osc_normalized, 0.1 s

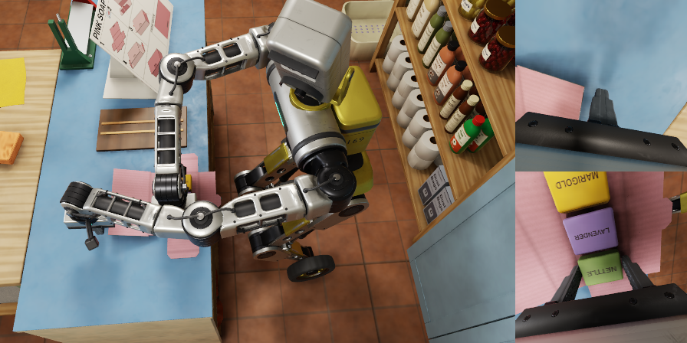R 410 118 19, -1 0 -100, -99 16 1, 69. L 621 103 32, 7 -1 -100, 98 -17 7, 0. Base. Camera 340 567 1121, -14 -44 -89, -97 24 3

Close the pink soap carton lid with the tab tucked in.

[-0.002, 0.001, 0.058, 0.009, -0.010, 0.001, -0.86, 0.000, 0.000, 0.000, 0.000, 0.000, 0.000, 1.00, 0.000, 0.000, 0.000]
